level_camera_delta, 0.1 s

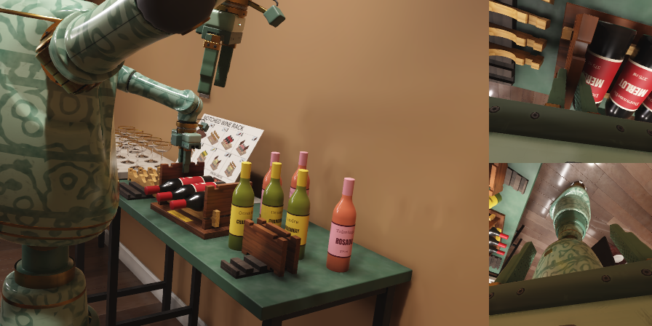R -51 44 881, -13 99 9, -16 7 -99, 110. L -166 360 1587, -1 100 1, 63 1 -78, 14. Base. Camera 495, 2 20 98, 100 -9 0

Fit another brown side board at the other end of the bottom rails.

R500500500 L500506500500500500486 B500500500
